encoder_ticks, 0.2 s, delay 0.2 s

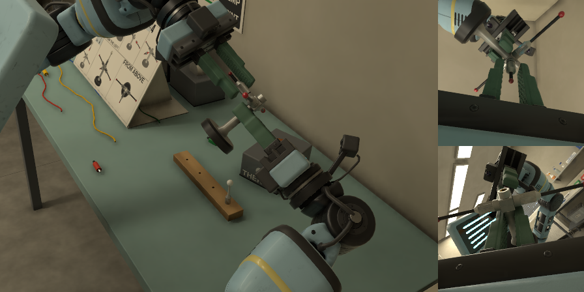R joints 123 21 -68 45 11 89 -31, 596 -97 395, -43 79 44, 51 61 -60, 12. L joints 146 15 -68 71 -80 62 -10, 596 -67 427, 44 -76 -48, 90 37 24, 21. Torso joints 330. Base. Camera 326 -667 779, 31 75 -58, 94 -33 8
3444,2285,1277,2557,2173,3059,1697,12,3709,2217,1274,2861,1137,2752,1929,21,330,0,0,2048

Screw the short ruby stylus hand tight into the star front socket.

3443,2286,1277,2560,2174,3057,1697,0,3727,2223,1242,2856,1172,2736,2553,21,331,0,0,2048
